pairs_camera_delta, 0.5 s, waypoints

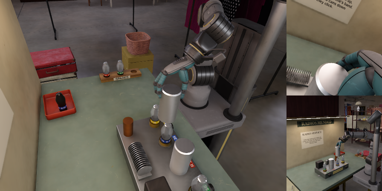R 82 -3 560, -5 94 35, -100 -6 0, 51, tips 13 9 105, 18 72 105, 3 72 105. Base. Camera 618, 4 -78 -62

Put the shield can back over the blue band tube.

position x=+5 y=+12 z=+2 rotation rx=-0.3 ry=-1.9 rz=-2.0 grip=-15 thumb thumb_x=+2 thumb_y=+40 thumb_z=-12 index index_x=-1 index_y=-28 index_z=-6 middle middle_x=+0 middle_y=-14 middle_z=-3 | base forward=+0 left=+0 turn_left=+0.0
